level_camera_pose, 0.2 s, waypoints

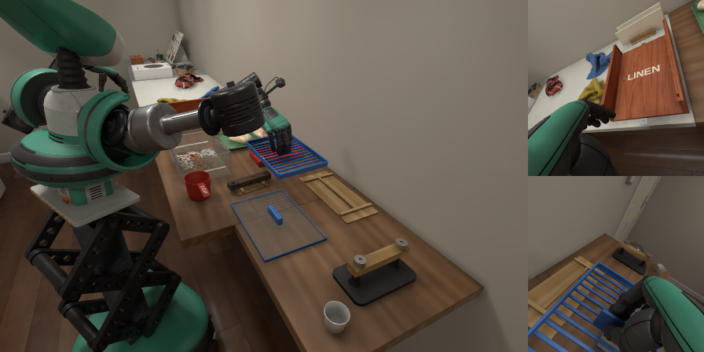R 68 406 824, 24 97 2, 52 -11 -85, 1, tips 16 36 124, 22 52 126, 5 52 125, -13 49 122, -27 49 110. L -649 358 1244, 0 100 0, -58 0 -81, 96, tips 15 12 123, 21 -106 124, 4 -106 125, -13 -107 122, -28 -104 102. Base. Camera 560, 0 53 85, 100 0 0
R517601456524597502552489415001t500500500i500500500m500500500r500500500l500500500 L338589561500600500442500419096t500500500i500500500m500500500r500500500l500500500 B500500500

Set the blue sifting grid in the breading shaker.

R502601460523597502552490415000t500520492i497486494m499496499r501496498l499501500
